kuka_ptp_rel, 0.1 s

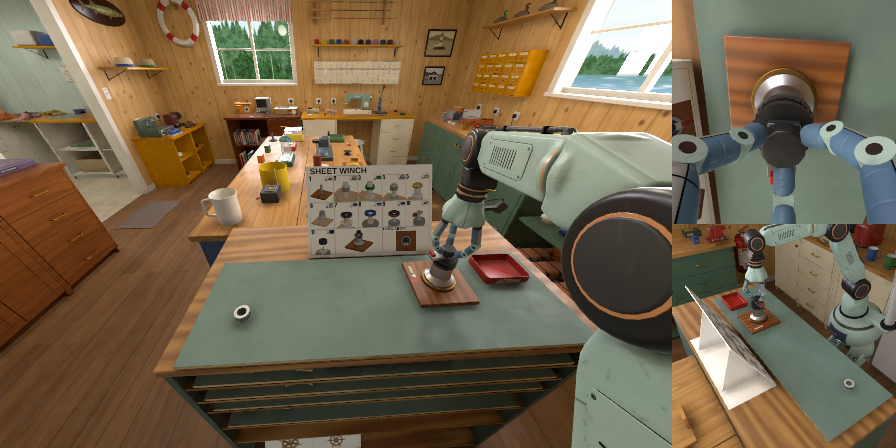R joints 13 15 74 3 79 -168, 500 -104 145, 1 0 -100, -91 43 -1, 30, tips 0 -24 146, 19 12 146, -20 12 146. Torso joints 155. Base. Head -2 34. Camera 70 207 523, 82 -3 -57, -4 -100 0

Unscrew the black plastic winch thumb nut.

PTP_REL {A1 -0.01, A2 -0.01, A3 0.01, A4 -0.04, A5 -0.01, A6 -0.21}
GRIP(31.7)
SET_thumb({thumb_x 0.0, thumb_y -3.3, thumb_z 0.6})
SET_index({index_x 3.6, index_y 2.5, index_z 1.0})
SET_middle({middle_x -4.2, middle_y 2.1, middle_z 1.0})
